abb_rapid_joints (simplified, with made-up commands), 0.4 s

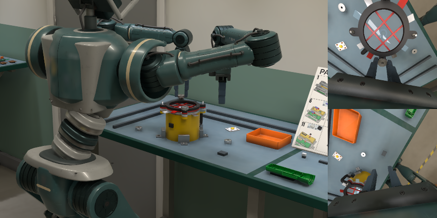R joints 122 62 -113 123 -75 87 112, 367 -252 192, 0 0 -100, -82 -58 0, 32. L joints 97 12 -95 82 97 -88 102, 476 0 145, 0 1 -100, -54 84 1, 25. Torso joints 355. Base. Camera -1088 -1207 659, 74 61 -28, 64 -77 1
T_ROB_R: MoveAbsJ [122.2,62.4,-112.9,123.2,-74.6,87.1,112.2], v10, fine, tool0;
T_ROB_R: g_MoveTo 32.1;
T_ROB_L: MoveAbsJ [96.6,11.7,-95.0,82.2,96.9,-87.9,102.4], v10, fine, tool0;
T_ROB_L: g_MoveTo 24.6;
Set_torso [355.4];
Set_base [0.0,0.0,0.0];

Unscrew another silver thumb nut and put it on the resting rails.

T_ROB_R: MoveAbsJ [122.1,62.4,-113.0,123.3,-74.9,86.9,112.2], v10, fine, tool0;
T_ROB_L: MoveAbsJ [98.3,11.5,-97.6,82.1,98.7,-85.9,156.9], v30, fine, tool0;
T_ROB_L: g_MoveTo 21.6;
Set_torso [356.9];
Set_base [0.1,-0.1,0.0];
